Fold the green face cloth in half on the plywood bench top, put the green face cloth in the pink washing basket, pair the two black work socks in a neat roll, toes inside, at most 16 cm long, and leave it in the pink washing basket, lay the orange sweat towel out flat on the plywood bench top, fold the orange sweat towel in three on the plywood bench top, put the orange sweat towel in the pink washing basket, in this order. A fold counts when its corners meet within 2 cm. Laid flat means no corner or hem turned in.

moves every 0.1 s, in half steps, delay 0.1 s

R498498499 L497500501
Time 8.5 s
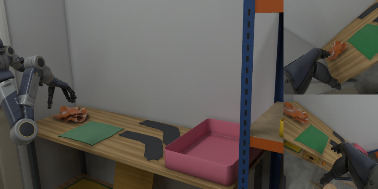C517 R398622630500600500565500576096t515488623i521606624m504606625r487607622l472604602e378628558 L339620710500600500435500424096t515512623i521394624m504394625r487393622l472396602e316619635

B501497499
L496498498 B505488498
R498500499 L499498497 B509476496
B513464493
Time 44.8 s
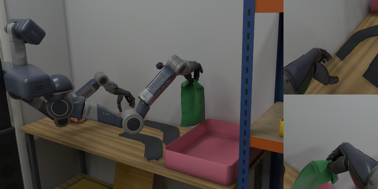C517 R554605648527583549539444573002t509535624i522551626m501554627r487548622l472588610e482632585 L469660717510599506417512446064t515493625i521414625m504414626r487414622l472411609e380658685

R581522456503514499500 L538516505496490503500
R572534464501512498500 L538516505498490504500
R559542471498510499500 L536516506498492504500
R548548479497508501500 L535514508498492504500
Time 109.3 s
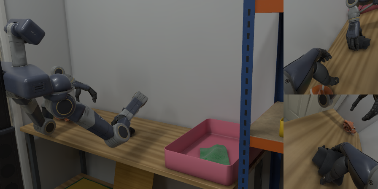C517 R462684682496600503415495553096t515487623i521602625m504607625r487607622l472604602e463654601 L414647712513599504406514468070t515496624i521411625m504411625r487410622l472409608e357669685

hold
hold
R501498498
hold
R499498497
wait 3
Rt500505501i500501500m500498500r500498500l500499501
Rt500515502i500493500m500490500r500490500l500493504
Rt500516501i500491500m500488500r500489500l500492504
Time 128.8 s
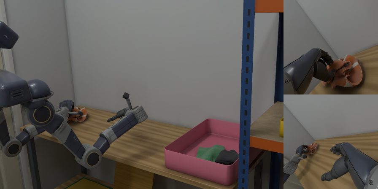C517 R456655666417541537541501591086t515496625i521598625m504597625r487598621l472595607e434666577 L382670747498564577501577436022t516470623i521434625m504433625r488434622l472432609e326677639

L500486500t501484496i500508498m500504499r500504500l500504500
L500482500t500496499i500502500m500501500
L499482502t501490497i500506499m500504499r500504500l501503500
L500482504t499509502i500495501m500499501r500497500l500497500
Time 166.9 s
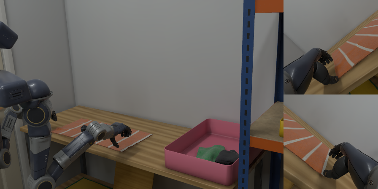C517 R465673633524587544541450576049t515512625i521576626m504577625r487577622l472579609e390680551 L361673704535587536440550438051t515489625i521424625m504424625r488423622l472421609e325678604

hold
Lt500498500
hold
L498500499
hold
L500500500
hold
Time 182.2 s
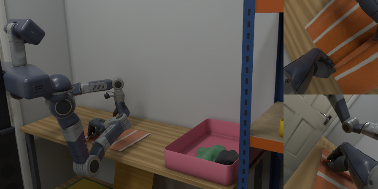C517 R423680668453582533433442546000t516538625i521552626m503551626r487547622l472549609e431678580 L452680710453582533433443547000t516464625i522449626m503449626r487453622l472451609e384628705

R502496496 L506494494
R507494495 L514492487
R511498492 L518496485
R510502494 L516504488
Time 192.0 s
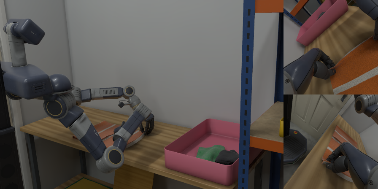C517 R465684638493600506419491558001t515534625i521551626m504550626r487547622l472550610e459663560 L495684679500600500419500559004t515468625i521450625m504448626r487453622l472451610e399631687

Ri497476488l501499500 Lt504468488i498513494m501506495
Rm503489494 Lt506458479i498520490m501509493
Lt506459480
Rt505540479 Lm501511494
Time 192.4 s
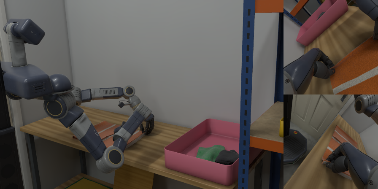C517 R465684638493600506419491558000t516535625i521550626m502549625r488547622l472549610e459663560 L495684679500600500419500559001t513465625i518450625m504448625r488453622l472451610e399631687

hold
R497498501 L496498503498500499500i499522489
R491476504496500495500 L490476506497500496500m502512494
R483450511492500489500 L483448511496500495500t506461480
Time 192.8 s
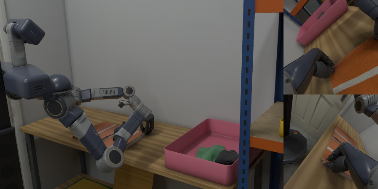C517 R465683638493600505419491558000t516535625i521550626m502549625r488547622l473549610e459663560 L495683679500600500419500559000t514464625i520449626m503448626r488453622l472451610e399631687

R472424517490500485500e557448517 L472424517495500493500
R462410523488500484500e572428526 L464410524494500490500
R450412532487500482500e568424547 L450412532492500489500
R441422541487500482500e563414560 L441420541489500487500
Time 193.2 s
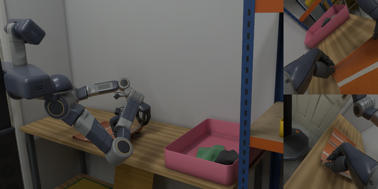C517 R460669641503600498419504558000t516536625i522550626m502549625r488547622l473549610e470653564 L490669682505600496419507559000t514464625i521449626m502448626r488453622l472451610e392632696

R432432545488500484500e551416574 L433430547487500486500
R427442549488500484500e532428591 L425440553488500484500
R421456552488500484500e515436606 L419454556488502484500
R417472555488500484500 L415470558488502484500e426530526
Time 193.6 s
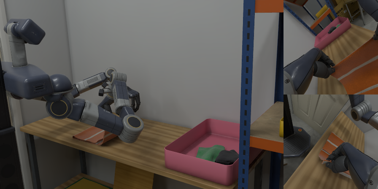C517 R447654650516598489420520557000t516535625i522550626m502548625r488547622l473549610e481635581 L477654692516598489420520557000t514463625i521449626m502448626r488453622l472451610e378636706

R415494558489502483500 L414494560486500483500e423542515
R415516558487502482500 L413516562485500482500e424552501
R417534555487500482500 L417534559485500482500e429554488
R423546553489500483500 L421546557487500482500
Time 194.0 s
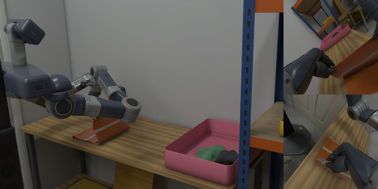C517 R430652663529593479424536555000t516535625i522550626m502548625r488547622l473549610e478624605 L459652704529593479424536555000t514463625i521449626m502448626r488453622l472451610e361646709

R427558549489500483500 L425556553489502483500
R433568543488500484500 L433566547488502484500
R444578535492500486500 L444576540489500487500
R457580529492500489500 L455580532492500489500
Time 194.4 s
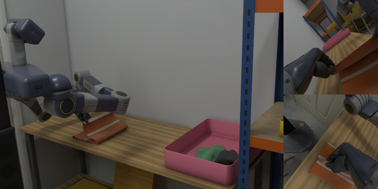C517 R414663674541586470430550550000t516535625i522550626m502548625r488547622l473549610e465622624 L444663716541586470430550551000t514463624i521449626m502448626r488453622l472451610e349656703

R472570519495500493500 L467568523495500493500
R481552510497500494500e476512514 L479548513497500494500
R492528502 L490524506
R499510497 L497508501500500500500
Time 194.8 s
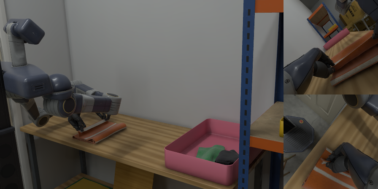C517 R407677679546582466433557548000t516535625i522550626m502548625r488547622l473549610e455626631 L436677721546582466434558548000t515463624i521449626m502447626r488453622l472451610e346661699

hold
hold
hold
R503502495508500511500t504539480i497478489r500501500l499501500 L502498496508500511500t505464481i498522489m503512494r500499500l500499500
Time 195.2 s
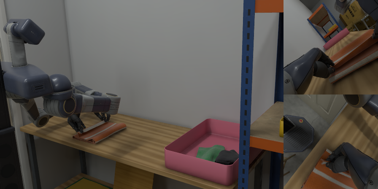C517 R406678680547582467434557548000t516535625i522550626m502548625r488547622l473549610e455626632 L436678721547582466434558548000t515463624i521449626m502447626r488453622l472451610e346661699

R506500494517500523500t502522491i499494497m502503500r498512502l495512502 L505496496517500523500t503478490i499508496m502501497r499491501l498491501e498482520
R510498490519500528500t499490500i500523503m501526503r497532503l496531502 L507496495521500528500t501506499i500485501m501481500r498474502l497478502
R510500490519500528500t499468500i500541501m500538502r499538501l500539499 L508496493520500527500t500526500i500473500m500471499r499470501l500468500
R509500491520500527500t499461500i499535499m501538499r501532498l503527498 L509496491520500527500t500532501i500471499m500473500r500473499l502473499
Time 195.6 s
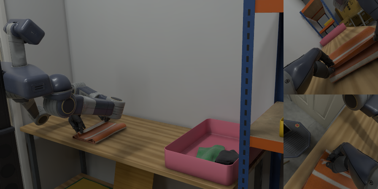C517 R407678679535590475427543553003t516537624i522555627m503555626r486559624l468561612e461631625 L436678721535590474427543553003t515462624i521445626m504443625r486444623l470442611e345659702

R511500492520500527500t500471499i499519498m501521498r503517497l502515497 L508498490520500527500t500525500i500478498r502486498
R510502490519500528500t500489499i499512497m502510498r502509498l502508497 L508500490520500527500t500509500i500491499r501493499l502493498
R510502490520500527500i500506499e518540434 L510500490520500527500m500499500
R509502491519500524500t500501500i500503499m500501500 L509500491518500526500
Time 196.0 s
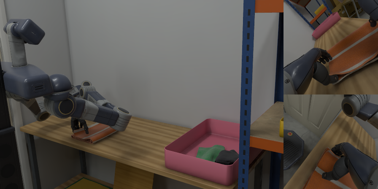C517 R408678678515598489420519557074t515501624i521589626m504591626r488591622l471590609e467640611 L437679721516598488421520557060t515491624i521416625m504416625r487418622l472416610e348654706

R508502493515500522500 L507500492515500522500t500499500
R502500496508500514500 L503500495509500512500
R495500502 L496500500504500505500
R484500509 L484500509
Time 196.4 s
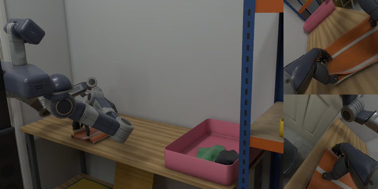C517 R409679678500600500419500558075t515502624i521592625m504592625r488593622l473591608e468647600 L438679720500600499419501559059t515490625i521416625m504416625r487416622l473414609e352649709

R472500517 L472498519
R458500527 L458498527e473498508
R448498536 L448498533
R442496539 L442496539
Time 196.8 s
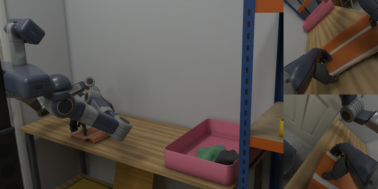C517 R403679682500600500419500558075t515502624i521592625m504592625r488593622l473591608e466647606 L433679724499600500419500558058t515490625i521416625m504416625r487416622l473414609e348649709

R442490539e472480555 L439492540
R443480537e472474555 L443480537
R450470532502504501500e473474549 L449468534500500500500
R469466515502516501500 L461462524499496497500
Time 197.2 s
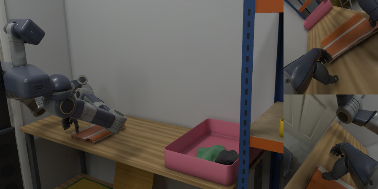C517 R391677691500600499419501558075t515502624i521592625m504592625r488593622l473591608e460642619 L420677733500600499419500558058t515490625i521416625m504416625r487416622l473414609e341649710

R488468500502530501500 L473462515496490495500
R498468492502536501500 L481460510496488495500
R500470488500538500500 L482458508497488494500
R502476488501538498500 L480460507497488494500
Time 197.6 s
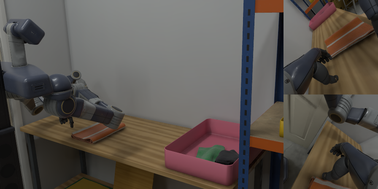C517 R387670693500600500431500572075t515502624i521592625m504592625r488593622l473591608e459639622 L413669738503600497416504554058t515490625i521416625m504416625r487416622l473414609e337647712

R508480486501536498500 L477464505497488494500
R516486479504536502500 L479468500498486495500
R523492474506538501500 L482470495498482495500
R533498470506538501500e517512473 L483472493497482496500e476504494
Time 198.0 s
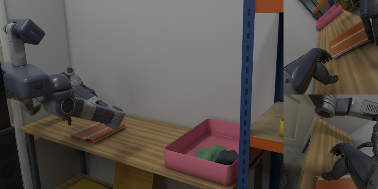C517 R388666690500600501454499589075t515502624i521592625m504592625r488593622l473591608e460640621 L409661739509600496411510545058t515490625i521416625m504416625r487416622l473414609e333648711

R536502467506536501500 L482474492497482496500
R537504466506536501500 L480474491498482495500
R539504467507536499500 L478476490500482496500
R540506465507536499500 L479474488499482497500
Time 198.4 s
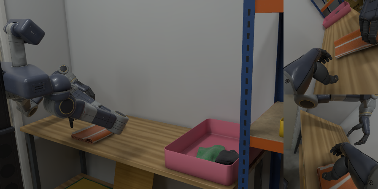C517 R396666684500600507481493598075t515502624i521592625m504592625r488593622l473591608e463644614 L405656738513599496406513532058t515490625i521416625m504416625r487416622l473414609e328650709

R538506464506536501500 L481474489497482496500
R536508467506536501500 L481474489497484496500
R534510471506536501500e497518476 L481476489499484497500
R530512475503536499500 L488484493499488497500
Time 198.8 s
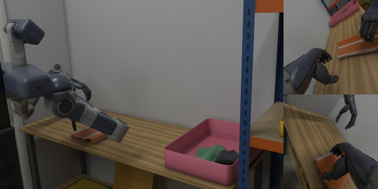C517 R404667677501599512508488599075t515502624i521592625m504592625r488593622l473591608e463650606 L401650736516599497403516519058t515490625i521416625m504416625r487416622l473414609e324652706

R526516478501536498500 L496494495
R521520482500538500500 L499498497
R519520483500538500500
R518520485498536499500
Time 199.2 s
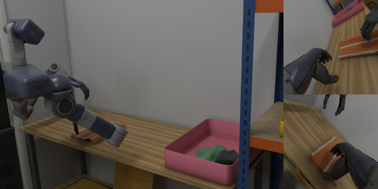C517 R411671673504599513536486592075t515502624i521592625m504592625r488593622l473591608e461654604 L399648736518598497403518514058t515490625i521416625m504416625r487416622l473414609e323653705

R517518486498534499500e484510509
R510512490498522499500
hold
hold
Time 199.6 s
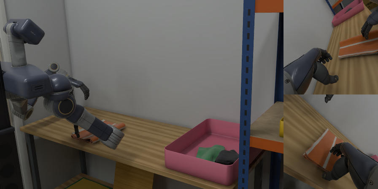C517 R414675670507599511556487582075t515502624i521592625m504592625r488593622l473591608e457657605 L399648736517598497403518514058t515490625i521416625m504416625r487416622l473414609e323653705

hold
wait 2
R502500496 L503498495
hold
hold
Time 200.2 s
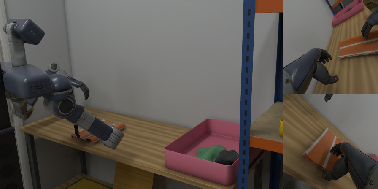C517 R414675670508599510556487582075t515502624i521592625m504592625r488593622l473591608e457657605 L400648735517598497403518514058t515490625i521416625m504416625r487416622l473414609e323653705

hold
R495508502500502500500t500505500i500495500m500496500r500496500l500495501
R489518503502504501500i500494500m500495500r500495500
R487524502502506501500t500505500i500494500m500495500r500495500l500496500
